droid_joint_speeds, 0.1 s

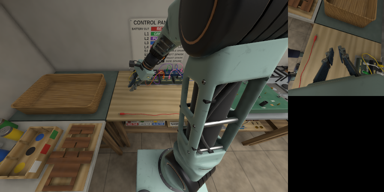R joints -31 12 -25 115 45 56 39, 441 210 136, 4 52 -85, 85 43 31, 21. Torso joints 292. Base. Camera -3 134 565, 65 0 -76, -1 -100 0

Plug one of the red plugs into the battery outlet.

[0.14, -0.21, 0.01, 0.61, 0.49, 0.00, -0.06, 0.85, 0.000, 0.000, 0.000, 0.00]
